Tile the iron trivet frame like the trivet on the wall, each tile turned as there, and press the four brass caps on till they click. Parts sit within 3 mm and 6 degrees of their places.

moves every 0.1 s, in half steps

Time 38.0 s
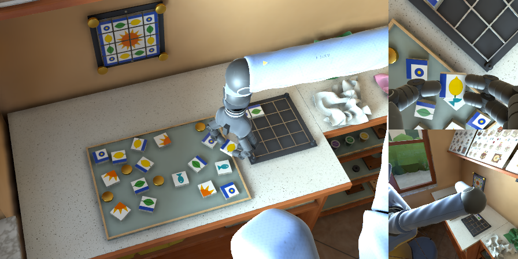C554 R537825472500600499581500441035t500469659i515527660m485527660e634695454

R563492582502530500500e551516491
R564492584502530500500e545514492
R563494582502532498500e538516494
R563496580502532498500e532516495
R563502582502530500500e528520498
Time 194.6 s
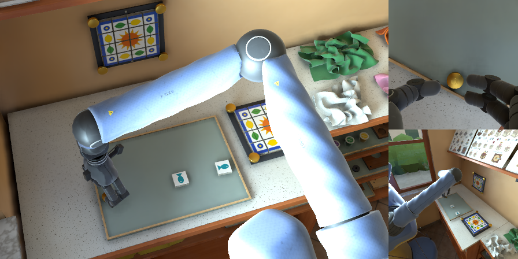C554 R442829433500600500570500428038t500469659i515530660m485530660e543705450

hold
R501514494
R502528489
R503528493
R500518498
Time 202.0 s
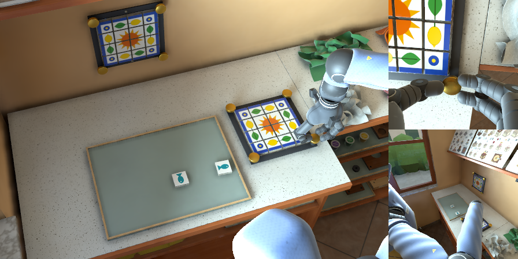C554 R604830482500600500595500532021t500474659i515516660m485518660e692710426

R498502500e507526505
R500504498e505518503
R500506498
R500506498
R500508498
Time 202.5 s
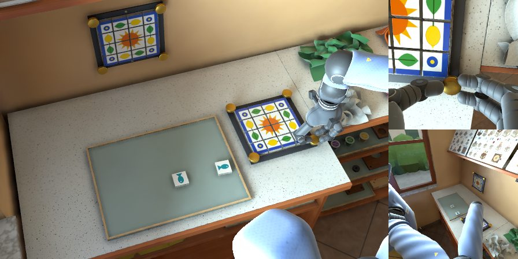C554 R604832482499600500595500532021t500474659i515516660m485518660e693714427

R498510498
R498512498
R500512498
R500514498i500493497m500492497
hold
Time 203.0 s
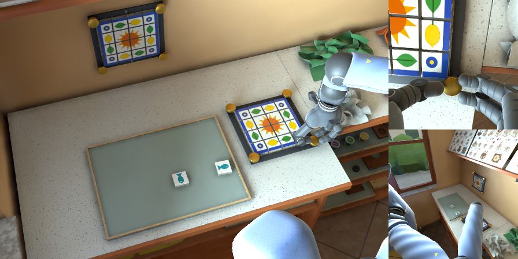C554 R604833482499600500595501532021t500474657i515517660m485519660e693715428

hold
R500504498
R500498498
R500494498
R498492498
R498492498
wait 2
Rt500505498i500497498m500496498
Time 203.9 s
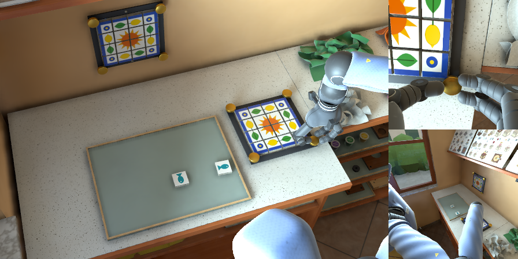C554 R604833482499600500595501532021t500474658i515517661m485519661e693715427

Rt500499500i500500499m500499500
R498486498t500498500i500502500m500502500
R496474501t500497500i500503500m500503500
R487456505t500496500i500505501m500505500
R474442512t500489501i500514500m500513499e477468507
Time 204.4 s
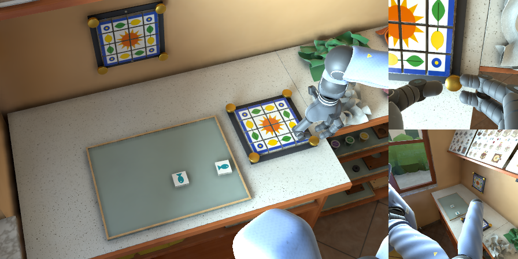C554 R602826483499600500595501532028t500471658i515520661m485522661e692713427

R462430521t500488507i500521508m500519508
R451422529t500480517i500522515m500520515
R444422533t500476516i500526515m500525516
R440426534t500473510i500526509m500526509e438452526
R440434534t500483503i500520504m500520504
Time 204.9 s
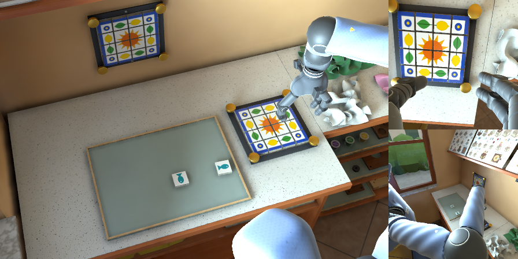C554 R588806492500600500595500532096t500439676i515557677m485557678e679699432

R442438533t500490501i500513501m500513501
R446446532
R448454532m500502500
R449462528e440466515
R454468524e438452505
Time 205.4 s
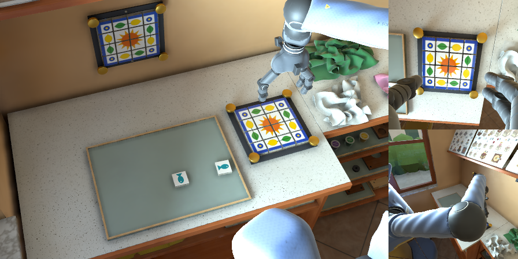C554 R573793501500600500595500532110t500433677i515565678m485565678e662689438

R465474516e454466504
R478484511502500500500
R491494506
R494498501
hold
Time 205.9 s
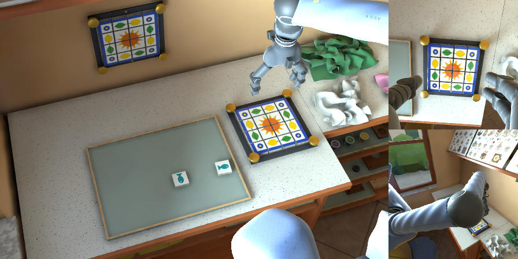C554 R569791504500600500595500532110t500433677i515565678m485565678e655684438

hold
hold
hold
hold
hold
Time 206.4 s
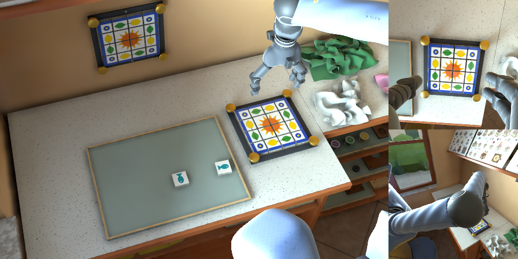C554 R569791504500600500595500532110t500433677i515565678m485565678e655684438

hold
hold
hold
hold
hold
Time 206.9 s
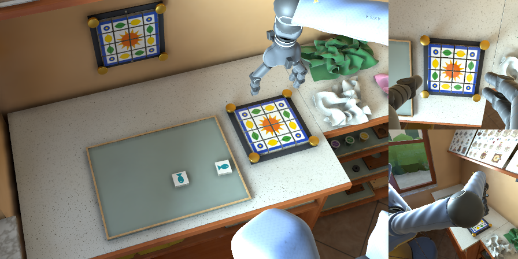C554 R569791504500600500595500532110t500433677i515565678m485565678e655684438

done
